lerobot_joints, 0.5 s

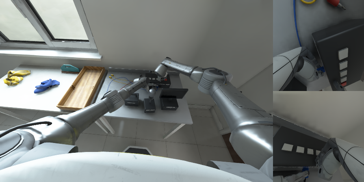R joints 67 29 -76 53 -138 65 -102, 769 -174 90, -3 -6 -100, 88 -47 0, 0, tips 23 48 87, 18 53 135, 6 47 80, -11 44 71. L joints 50 -2 -38 37 72 -43 123, 736 -143 39, 31 -94 -9, 4 -9 100, 0, tips 17 -38 134, 17 -60 135, 7 -49 68, -11 -47 60. Torso joints 851. Base. Head 5 52. Camera 121 8 743, 61 5 -79, 9 -100 0
{"right_j1.pos": 67.3, "right_j2.pos": 28.9, "right_j3.pos": -75.8, "right_j4.pos": 52.7, "right_j5.pos": -138.2, "right_j6.pos": 64.7, "right_j7.pos": -101.8, "right_grip.pos": 0, "right_thumb_x.pos": 22.5, "right_thumb_y.pos": 47.7, "right_thumb_z.pos": 86.6, "right_index_x.pos": 18.3, "right_index_y.pos": 53.5, "right_index_z.pos": 134.9, "right_middle_x.pos": 6.3, "right_middle_y.pos": 47.1, "right_middle_z.pos": 80.4, "right_ring_x.pos": -11.1, "right_ring_y.pos": 43.6, "right_ring_z.pos": 71.3, "left_j1.pos": 50.2, "left_j2.pos": -1.9, "left_j3.pos": -38.3, "left_j4.pos": 36.8, "left_j5.pos": 71.8, "left_j6.pos": -42.9, "left_j7.pos": 123.2, "left_grip.pos": 0, "left_thumb_x.pos": 16.6, "left_thumb_y.pos": -38.4, "left_thumb_z.pos": 134.0, "left_index_x.pos": 17.5, "left_index_y.pos": -60.0, "left_index_z.pos": 134.9, "left_middle_x.pos": 6.9, "left_middle_y.pos": -48.5, "left_middle_z.pos": 67.6, "left_ring_x.pos": -11.1, "left_ring_y.pos": -46.8, "left_ring_z.pos": 60.3, "t1.pos": 851.0, "forward.pos": 0.0, "left.pos": 0.0, "turn_left.pos": 0.0, "pan.pos": 5.2, "tilt.pos": 52.5}

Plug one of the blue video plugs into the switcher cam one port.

{"right_j1.pos": 66.3, "right_j2.pos": 27.4, "right_j3.pos": -75.8, "right_j4.pos": 49.5, "right_j5.pos": -137.7, "right_j6.pos": 63.3, "right_j7.pos": -103.5, "right_grip.pos": 0, "right_thumb_x.pos": 22.7, "right_thumb_y.pos": 47.8, "right_thumb_z.pos": 86.5, "right_index_x.pos": 16.9, "right_index_y.pos": 64.9, "right_index_z.pos": 137.6, "right_middle_x.pos": 6.3, "right_middle_y.pos": 47.1, "right_middle_z.pos": 80.3, "right_ring_x.pos": -11.1, "right_ring_y.pos": 42.8, "right_ring_z.pos": 71.3, "left_j1.pos": 56.9, "left_j2.pos": -5.5, "left_j3.pos": -35.8, "left_j4.pos": 22.2, "left_j5.pos": 80.0, "left_j6.pos": -41.7, "left_j7.pos": 112.7, "left_grip.pos": 0, "left_thumb_x.pos": 20.6, "left_thumb_y.pos": -70.9, "left_thumb_z.pos": 119.9, "left_index_x.pos": 23.4, "left_index_y.pos": -30.5, "left_index_z.pos": 119.9, "left_middle_x.pos": 6.8, "left_middle_y.pos": -48.5, "left_middle_z.pos": 68.0, "left_ring_x.pos": -11.1, "left_ring_y.pos": -46.6, "left_ring_z.pos": 60.2, "t1.pos": 849.6, "forward.pos": 0.1, "left.pos": 0.0, "turn_left.pos": 0.0, "pan.pos": 5.2, "tilt.pos": 52.5}
